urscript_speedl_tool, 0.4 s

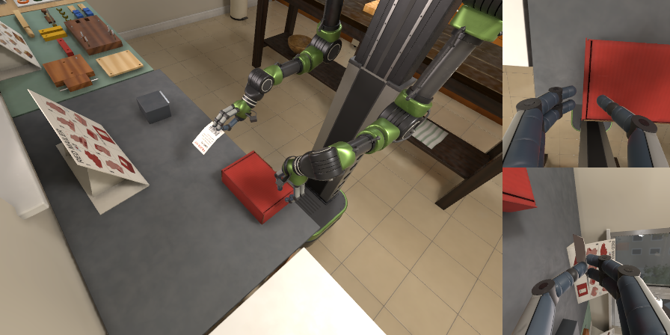R -67 680 686, -72 22 -66, -17 -98 -13, 0, tips 0 -6 145, 12 8 147, -12 7 147. L 177 734 447, -8 100 -6, -63 0 78, 30, tips 0 24 146, 12 -23 146, -12 -23 147. Base. Camera 864, 7 80 59, 100 -8 0

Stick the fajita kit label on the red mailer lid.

speedl(in_tool([0.222, -0.017, -0.027, 0.03, 0.01, -0.03]), a=5) # right
rq_move(255) # right
set_thumb([0.000, 0.000, 0.000]) # right
set_index([0.000, 0.000, 0.000]) # right
set_middle([0.000, 0.000, 0.000]) # right
speedl(in_tool([0.038, 0.021, 0.007, 0.01, -0.14, -0.03]), a=5) # left
rq_move(195) # left
set_thumb([0.000, 0.000, 0.000]) # left
set_index([0.000, 0.000, 0.000]) # left
set_middle([0.000, 0.000, 0.000]) # left
set_base([0.000, 0.000, 0.000])
